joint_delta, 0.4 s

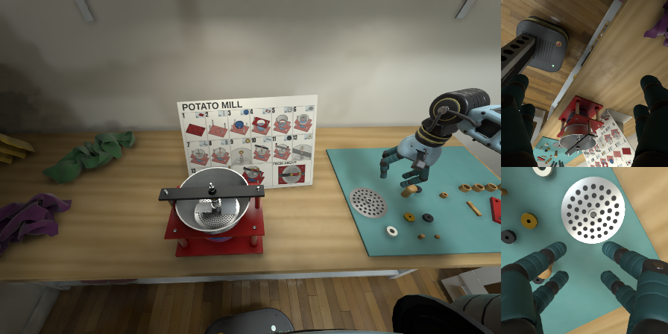R joints 97 89 -99 98 -89 88 143, 407 -486 968, 0 2 -100, 70 72 1, 36, tips 19 -26 131, 19 26 131, -19 26 131, -19 -27 131. L joints 91 116 -58 112 -62 115 28, 248 472 1162, 8 -22 -97, 93 36 0, 112, tips 19 66 131, 19 -66 131, -19 -66 131, -19 66 131. Torso joints 713. Base. Camera 128 -13 1411, 64 -11 -76, -16 -99 0

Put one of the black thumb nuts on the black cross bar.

R433445491192530430548499i500500500m500500500r500500500 B500500500
